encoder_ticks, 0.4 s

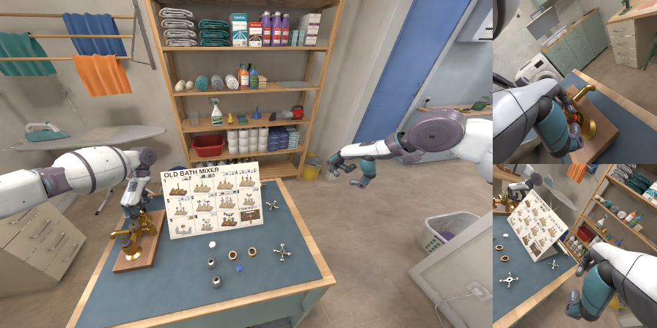R joints 92 97 -80 128 90 -55 5, 476 -421 332, 0 2 -100, 90 44 1, 18, tips 24 31 133, 26 85 135, 9 55 92. L joints 89 41 -100 71 100 -108 -163, 661 356 105, -1 -1 -100, 97 -24 0, 10, tips 24 -36 133, 26 -76 135, 9 -56 78. Torso joints 562. Base. Camera 123 -15 708, 79 -15 -59, -18 -98 0
3094,3156,1137,3505,3076,1424,2110,18,24,31,133,26,85,135,9,55,92,3065,2510,910,2855,3186,815,197,10,24,-36,133,26,-76,135,9,-56,78,562,0,0,2048

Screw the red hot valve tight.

3094,3155,1138,3506,3075,1423,2112,18,24,31,133,26,85,135,9,55,93,3044,2519,947,2817,3261,837,350,12,25,-35,133,26,-78,135,9,-56,78,562,0,0,2048
